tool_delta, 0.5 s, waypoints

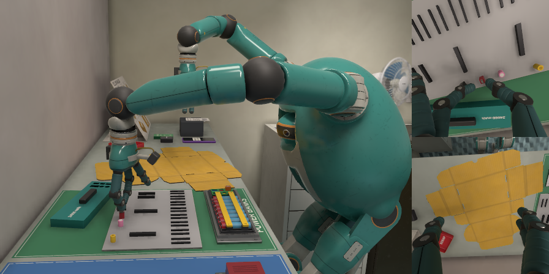R -61 176 1286, 0 100 0, 10 0 -99, 126, tips 0 -75 146, 12 74 147, -12 74 147. L -179 340 816, -1 100 7, -27 6 -96, 59, tips 0 18 146, 12 -101 131, -12 -16 146. Base. Camera 386, 1 22 98, 100 -3 0

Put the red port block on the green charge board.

R500500500 L498502503499499498501t500500500i500498497m500500500 B500500500
